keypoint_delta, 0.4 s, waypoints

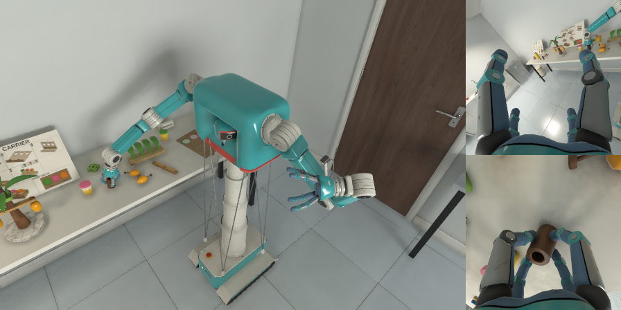R -663 1125 1113, -29 95 8, 48 21 -85, 32, tips 0 -22 123, 22 0 123, 0 23 123, -24 0 123. L 201 642 616, -99 14 6, 3 -21 98, 126, tips 0 73 123, 73 0 123, 0 -73 123, -73 0 123. Base. Camera 1163, 1 64 77, 100 -2 0

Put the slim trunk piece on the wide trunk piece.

R500488501507503485493497511t500509497i486500495m500487495r513500495 L500500502498501497502501497 B500500500
